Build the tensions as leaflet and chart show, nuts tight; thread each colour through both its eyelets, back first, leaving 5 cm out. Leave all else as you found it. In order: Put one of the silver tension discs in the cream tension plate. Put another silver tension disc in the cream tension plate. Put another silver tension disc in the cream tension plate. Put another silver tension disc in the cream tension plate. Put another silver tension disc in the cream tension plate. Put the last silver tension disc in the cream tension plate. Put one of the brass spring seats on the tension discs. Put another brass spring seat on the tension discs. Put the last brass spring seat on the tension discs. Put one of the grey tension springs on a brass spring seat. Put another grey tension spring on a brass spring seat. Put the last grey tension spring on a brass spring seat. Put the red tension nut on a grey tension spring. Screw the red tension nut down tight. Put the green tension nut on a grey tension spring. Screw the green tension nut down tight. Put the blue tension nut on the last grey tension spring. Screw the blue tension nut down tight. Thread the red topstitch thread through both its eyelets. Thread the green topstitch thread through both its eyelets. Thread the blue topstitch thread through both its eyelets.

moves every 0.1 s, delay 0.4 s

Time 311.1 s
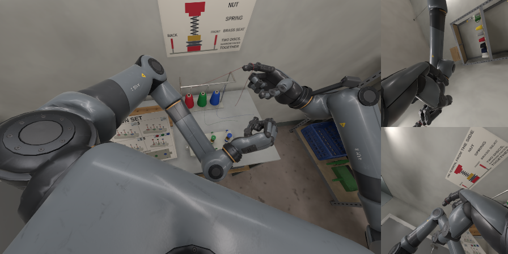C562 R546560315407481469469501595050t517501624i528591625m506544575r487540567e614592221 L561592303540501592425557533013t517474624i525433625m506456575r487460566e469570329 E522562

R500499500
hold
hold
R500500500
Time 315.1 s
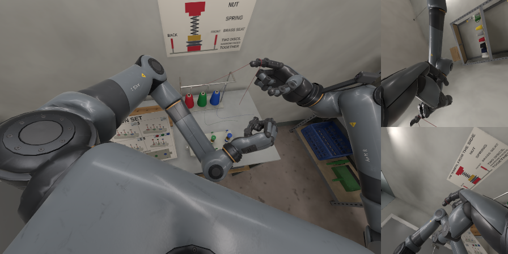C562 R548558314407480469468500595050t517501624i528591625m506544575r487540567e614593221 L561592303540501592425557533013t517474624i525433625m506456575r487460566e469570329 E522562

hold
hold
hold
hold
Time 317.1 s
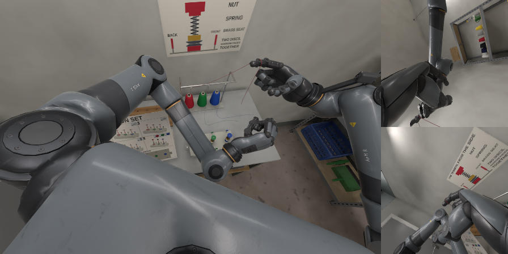C562 R548558314407480469468500595050t517501624i528591625m506544575r487540567e614593221 L561592303540501592425557533013t517474624i525433625m506456575r487460566e469570329 E522562

hold
L490497505499504498500
L479495510497508495500
L471494514496511494500e464474511
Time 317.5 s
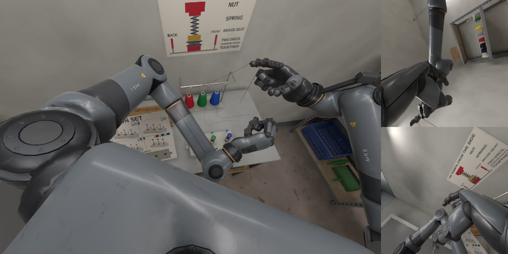C562 R548558314407480469468500595050t517501624i528591625m506544575r487540567e614593221 L561592303540501592425557533013t517474624i525433625m506456575r487460566e469570329 E522562

L467493516496512493500e462469509
L467492517496513492500e460466506
L469493515496512493500e461469502
R501500499 L475495513497510494500e469476499
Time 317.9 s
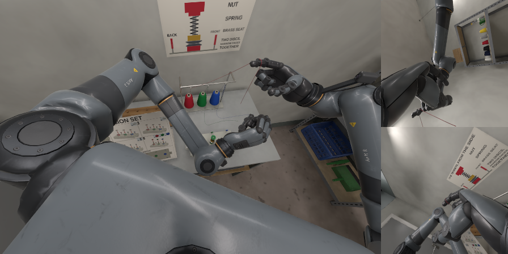C562 R548558314407480469468500595050t517501624i528591625m506544575r487540567e614593221 L554591307549502587431562538013t517474624i525433625m506456575r487460566e459563333 E522562

L482496510498507495500e480483498
L491498506499504498500e489491498
L497500502e497497499
L500500500e499500500
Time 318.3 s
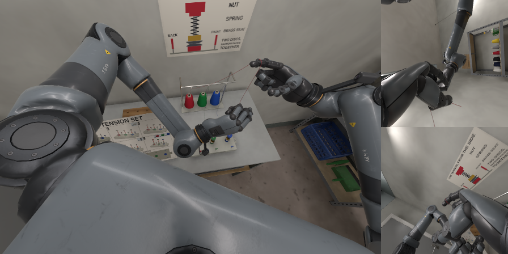C562 R548558314407480469468501595050t517501624i528591625m506544575r487540567e614593221 L541588313564501577446571544013t517474624i525433625m506456575r487460566e443550334 E522562

Le501500500
hold
hold
hold
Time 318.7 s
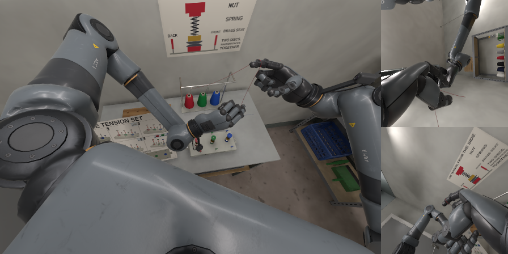C562 R548558314407480469468501595050t517501624i528591625m506544575r487540567e614593220 L539588314567500574449573546013t517474624i525433625m506456575r487460566e440548333 E522562

hold
hold
hold
hold
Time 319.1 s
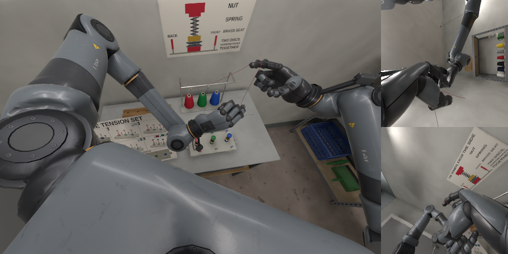C562 R548559314407480469468501595050t517501624i528591625m506544575r487540567e614593220 L539588314567500575449573546013t517474624i525433625m506456575r487460566e441548333 E522562

hold
hold
hold
hold
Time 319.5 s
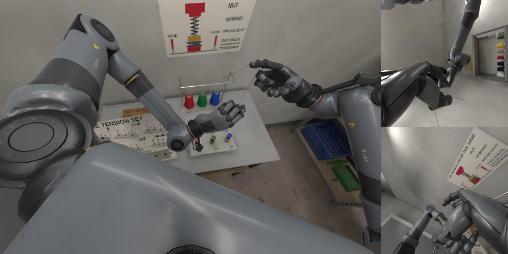C562 R548559314407480469468500595050t517501624i528591625m506544575r487540567e614593220 L539588314567500575449573546013t517474624i525433625m506456575r487460566e441548333 E522562

hold
hold
hold
hold
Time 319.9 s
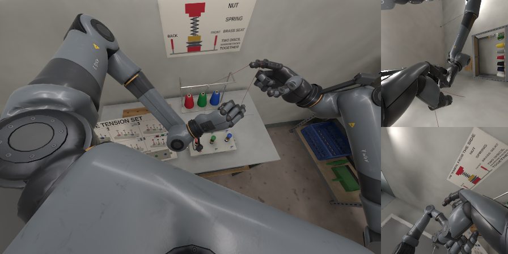C562 R548559314407480469468500595050t517501624i528591625m506544575r487540567e614593220 L539588314567500575449573546013t517474624i525433625m506456575r487460566e441548333 E522562

hold
hold
hold
hold
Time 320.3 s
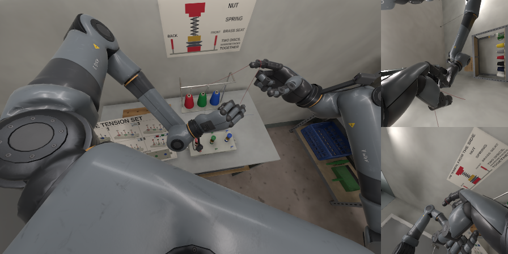C562 R548559314407480469468500595050t517501624i528591625m506544575r487540567e614593220 L539588314567500575449573546013t517474624i525433625m506456575r487460566e441548333 E522562

hold
hold
hold
hold
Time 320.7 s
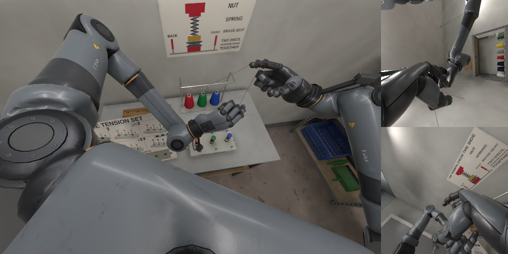C562 R548559314407480469468500595050t517501624i528591625m506544575r487540567e614593220 L539588314567500575449573546013t517474624i525433625m506456575r487460566e441548333 E522562

hold
hold
hold
hold
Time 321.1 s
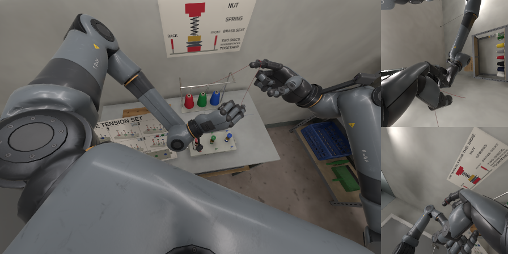C562 R548559314407480469468500595050t517501624i528591625m506544575r487540567e614593220 L539588314567500575449573546013t517474624i525433625m506456575r487460566e441548333 E522562

hold
hold
hold
hold
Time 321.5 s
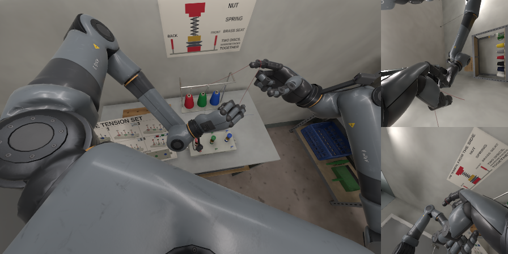C562 R548559314407480469468500595050t517501624i528591625m506544575r487540567e614593220 L539588314567500575449573546013t517474624i525433625m506456575r487460566e441548333 E522562

hold
hold
hold
hold
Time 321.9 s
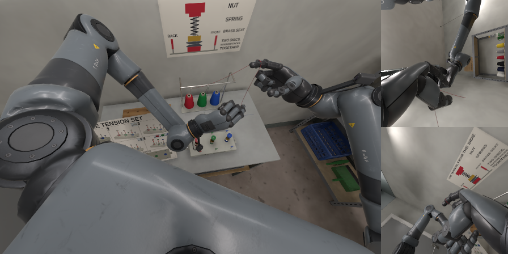C562 R548559314407480469468500595050t517501624i528591625m506544575r487540567e614593220 L539588314567500575449573546013t517474624i525433625m506456575r487460566e441548333 E522562

hold
hold
hold
hold
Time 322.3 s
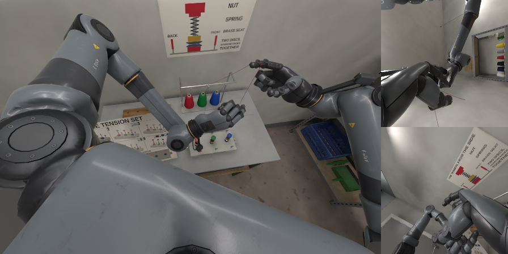C562 R548559314407480469468500595050t517501624i528591625m506544575r487540567e614593220 L539588314567500575449573546013t517474624i525433625m506456575r487460566e441548333 E522562

hold
hold
hold
hold
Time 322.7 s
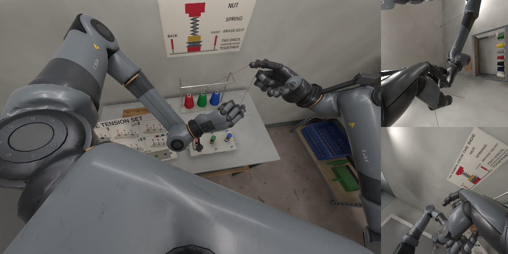C562 R548559314407480469468500595050t517501624i528591625m506544575r487540567e614593220 L539588314567500575449573546013t517474624i525433625m506456575r487460566e441548333 E522562

hold
hold
L505500506504500504500
L509500512508500509500e493488499
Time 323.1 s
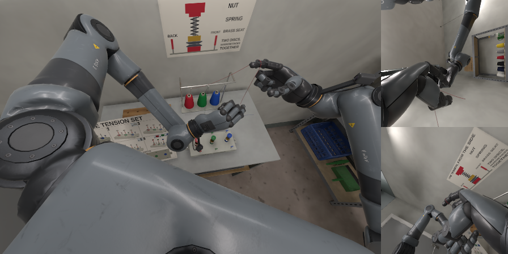C562 R548559314407480469468500595050t517501624i528591625m506544575r487540567e614593220 L539588314567500575449573546013t517474624i525433625m506456575r487460566e441548333 E522562

L511500515510500510500e489490498
L512499516509500509500t500498500i500504500
L512499515505500506500t500495500i499506500
L512500513i499506500
